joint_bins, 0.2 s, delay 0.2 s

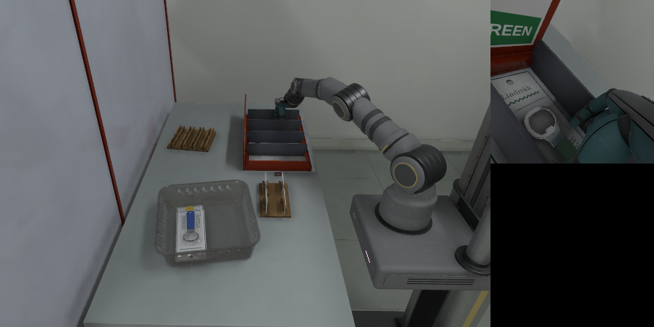R joints 54 65 -24 48 34 35 -1, 368 -583 20, 16 6 -99, 25 -97 -2, 35, tips 12 6 104, 12 70 105, 5 37 53. Torso joints 533. Base. Camera 485 791 731, 1 -83 -55, -100 -1 0

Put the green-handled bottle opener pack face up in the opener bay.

128 128 128 128 128 128 128 122 128 127 128 128 130 128 128 128 128 128 128 128 128
